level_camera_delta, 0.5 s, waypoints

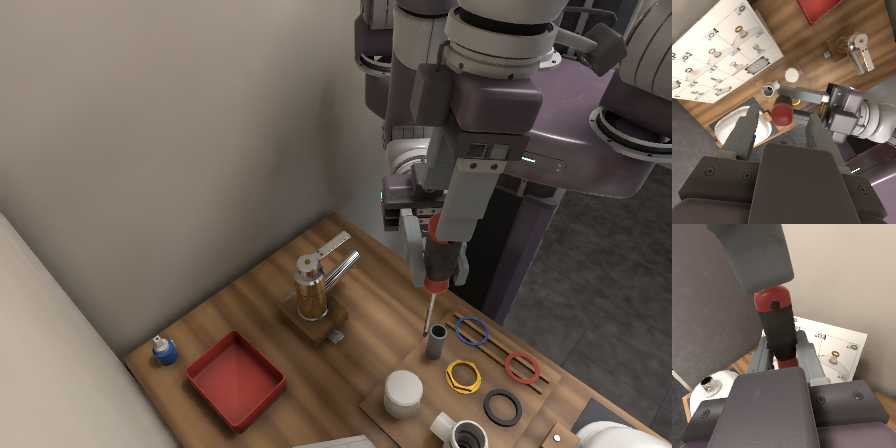R 95 353 279, 2 5 -100, -100 1 -2, 31. L 90 262 284, -10 99 -7, -2 7 100, 60. Base. Camera 725, -2 71 70, 100 3 0

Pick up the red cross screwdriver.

R501499502500500500469 L502528498505500492500 B500500500
